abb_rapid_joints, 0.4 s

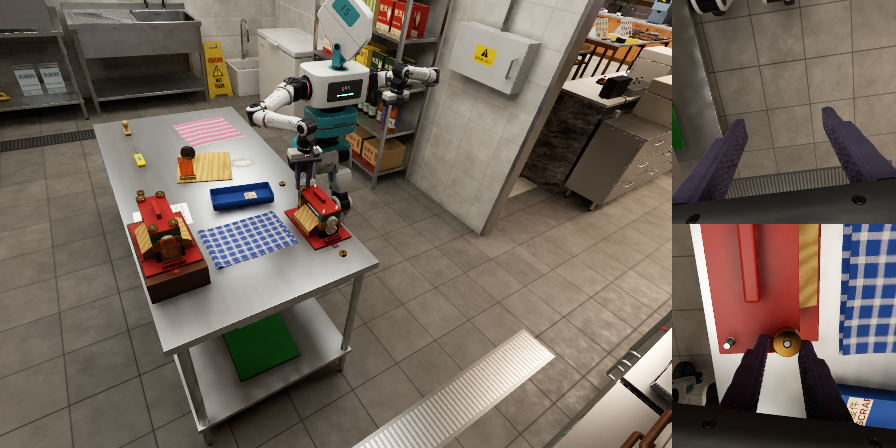R joints 82 58 -69 78 -98 103 28, 513 -426 154, 0 -1 -100, -18 -98 1, 32. L joints 108 36 -80 111 111 -103 79, 372 125 266, 0 0 -100, -1 100 0, 80. Torso joints 393. Base. Camera 1612 -1065 1005, -62 47 -63, 53 84 10
T_ROB_R: MoveAbsJ [82.1,58.1,-69.4,77.6,-97.9,103.1,28.1], vmax, fine, tool0;
T_ROB_R: g_MoveTo 32.0;
T_ROB_L: MoveAbsJ [107.7,36.0,-80.4,111.3,111.4,-102.8,79.5], vmax, fine, tool0;
T_ROB_L: g_MoveTo 80.3;
Set_torso [393.4];
Set_base [0.0,0.0,0.0];

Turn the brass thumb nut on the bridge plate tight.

T_ROB_R: MoveAbsJ [81.6,60.0,-68.9,79.3,-96.9,102.9,26.7], vmax, fine, tool0;
T_ROB_R: g_MoveTo 31.2;
T_ROB_L: MoveAbsJ [107.7,35.9,-80.5,111.1,111.3,-102.8,79.3], vmax, fine, tool0;
